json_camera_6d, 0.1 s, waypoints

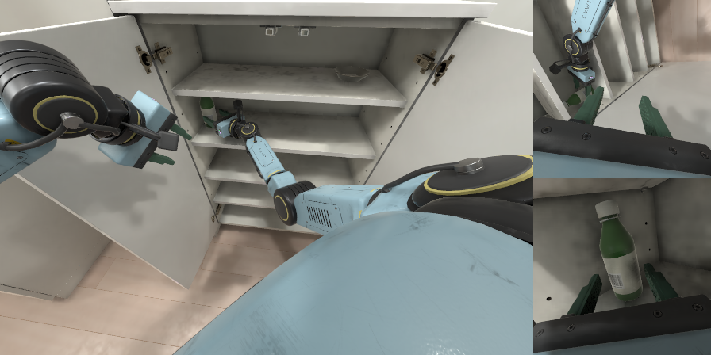R -209 -247 711, -75 -48 45, 66 -55 52, 67. L -198 -65 390, 12 11 99, -56 83 -2, 56. Camera 1145, 0 -68 -73
{"right": {"position": [-0.209, -0.247, 0.711], "rotation": [0.006, -0.683, -0.730, 0.659, -0.546, 0.517], "gripper": 0.067}, "left": {"position": [-0.198, -0.065, 0.390], "rotation": [0.819, 0.552, -0.157, -0.562, 0.827, -0.021], "gripper": 0.056}}

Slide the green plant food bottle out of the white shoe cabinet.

{"right": {"position": [-0.233, -0.260, 0.724], "rotation": [0.005, -0.687, -0.727, 0.670, -0.538, 0.513], "gripper": 0.066}, "left": {"position": [-0.198, -0.066, 0.389], "rotation": [0.754, 0.636, -0.161, -0.645, 0.764, -0.002], "gripper": 0.056}}
